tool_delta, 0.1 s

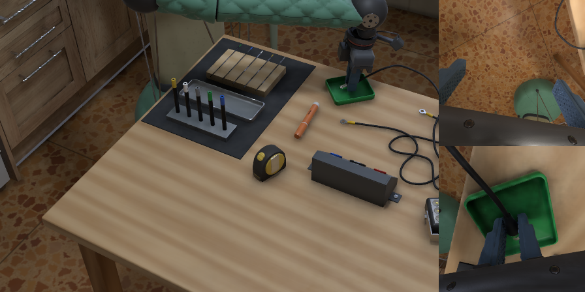R 244 1131 1364, -12 99 -1, 8 0 -100, 16. L 516 902 1478, 0 100 0, -95 0 -32, 110. Camera 1154, -5 70 72, 100 7 0

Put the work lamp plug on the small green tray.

R501500500500500500530 L500500500500500500500
